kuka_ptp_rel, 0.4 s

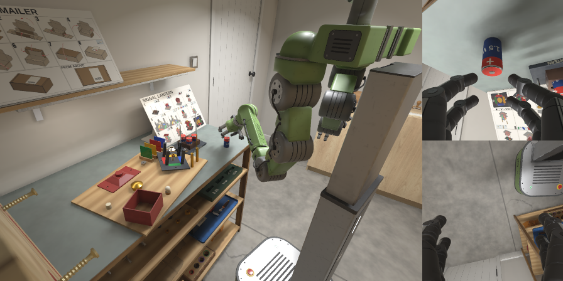R joints 73 -60 94 76 123 144 -40, 163 -464 89, 0 0 -100, 0 100 0, 126, tips 18 -74 147, 18 74 147, -18 74 147, -18 -74 147. L joints -29 -16 34 100 142 92 76, 533 -2 90, 66 -16 -73, 24 97 0, 43, tips 18 29 147, 18 -29 147, -18 -29 147, -18 29 147. Torso joints 741. Base. Camera -237 794 635, 66 -58 -48, -65 -76 3

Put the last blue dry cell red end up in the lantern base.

R: PTP_REL {A1 0.07, A2 -0.09, A3 0.02, A4 0.09, A5 0.02, A6 0.00, A7 -0.06}
L: PTP_REL {A1 3.30, A2 15.85, A3 12.09, A4 -28.28, A5 -16.17, A6 40.53, A7 -26.32}
L: GRIP(43.0)
